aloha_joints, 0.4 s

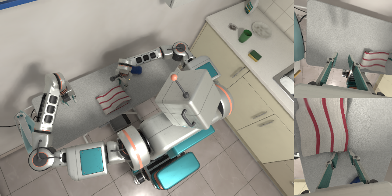R joints 96 -1 -102 81 -112 94 -54, 505 70 902, 1 0 -100, 96 29 1, 43. L joints 90 72 -74 108 -126 125 -3, 480 431 1030, 1 -9 -100, 5 -99 9, 41. Torso joints 289. Camera -42 426 2141, 28 -34 -90, -50 -85 17
[1.565, 1.250, -1.290, 1.888, -2.203, 2.185, -0.056, 0.28, 1.676, -0.017, -1.784, 1.414, -1.960, 1.636, -0.945, 0.30, 0.289]

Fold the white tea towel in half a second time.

[1.564, 1.250, -1.291, 1.886, -2.203, 2.185, -0.057, 0.28, 1.666, -0.018, -1.790, 1.413, -1.968, 1.624, -0.938, 0.30, 0.289]
